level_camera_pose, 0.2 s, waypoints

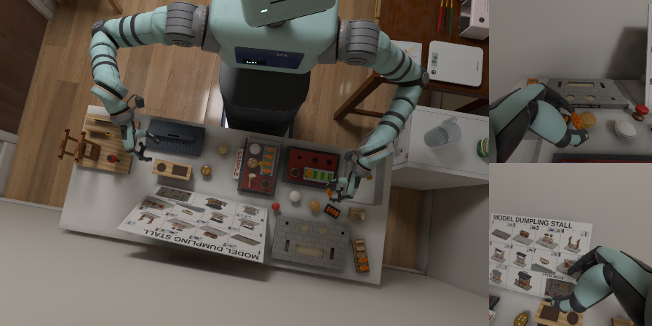R -272 938 169, 62 75 -24, -36 0 -93, 26, tips 13 12 104, 12 66 105, 5 36 62. L 295 1099 54, -69 71 -14, -20 0 98, 20, tips 13 -17 104, 13 -62 105, 5 -37 61. Base. Camera 1184, 0 99 14, 100 0 0
R432735292562575476464500407026t500500500i500500500m500500500 L574775263431571486480500598020t500500500i500500500m500500500 B500500500

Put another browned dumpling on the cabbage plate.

R432735292562574476464500407026 L570775270429571498496500600018t500499500i499501500
